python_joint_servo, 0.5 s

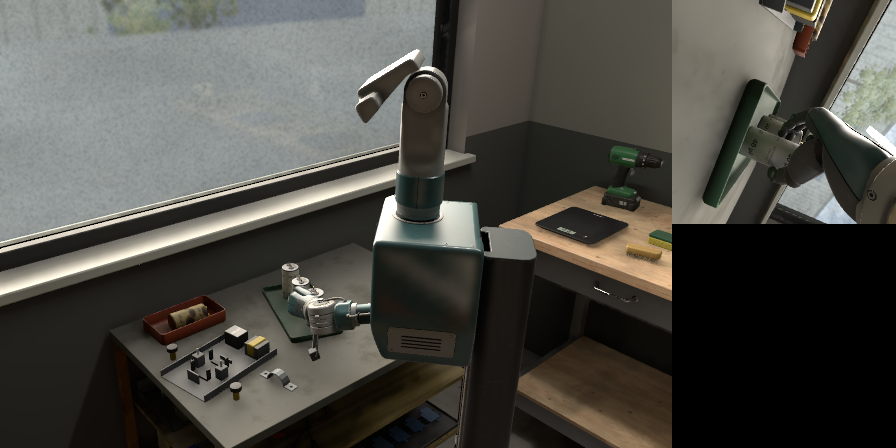R joints -25 31 8 100 -46 -59 18, 331 -559 888, -20 -91 -36, 98 -21 0, 49, tips 15 12 125, 23 76 126, 6 76 125, -10 40 66, -21 39 60. Torso joints 832. Base. Camera 31 973 1800, 14 -91 -39, -99 -16 1
arm.servo_j([-0.428, 0.536, 0.139, 1.738, -0.797, -1.037, 0.309])
arm.gripper.move(0.049)
arm.move_thumb(0.015, 0.012, 0.125)
arm.move_index(0.023, 0.076, 0.126)
arm.move_middle(0.006, 0.076, 0.125)
arm.move_ring(-0.010, 0.040, 0.066)
arm.move_little(-0.021, 0.039, 0.060)
torso.move(0.832)
base.move(0.000, 0.000, 0.000)

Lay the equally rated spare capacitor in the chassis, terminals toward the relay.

arm.gripper.move(0.027)
arm.move_thumb(0.017, 0.046, 0.116)
arm.move_index(0.022, 0.057, 0.121)
arm.move_middle(0.006, 0.063, 0.121)
arm.move_ring(-0.010, 0.040, 0.064)
arm.move_little(-0.021, 0.039, 0.058)
